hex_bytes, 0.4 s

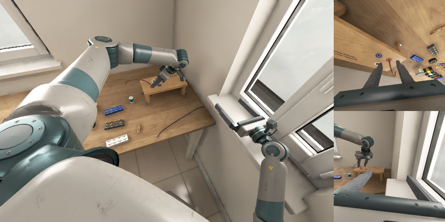R 302 491 430, -34 7 94, 94 8 33, 128. L -74 566 675, -54 80 27, -43 1 -90, 51. Camera 1490, 0 79 62, 100 0 0

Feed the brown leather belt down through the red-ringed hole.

80080080080080080000083180943C7F6AA180C74B
